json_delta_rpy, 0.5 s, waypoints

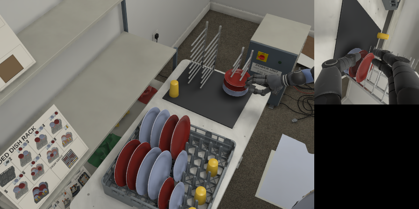R 850 -335 895, 62 56 -55, 34 44 83, 32, tips 0 -28 176, 15 26 178, -15 26 178. Base. Camera -47 712 2219, 59 -30 -75, -47 -88 -1

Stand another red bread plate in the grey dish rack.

{"arm": {"position": {"x": 27.4, "y": -61.3, "z": -15.0}, "rotation": {"roll": 8.7, "pitch": -2.0, "yaw": -18.6}, "thumb": {"thumb_x": 0.0, "thumb_y": -0.1, "thumb_z": 0.0}, "index": {"index_x": 0.0, "index_y": 0.1, "index_z": -0.1}, "middle": {"middle_x": 0.0, "middle_y": 0.1, "middle_z": -0.1}}}
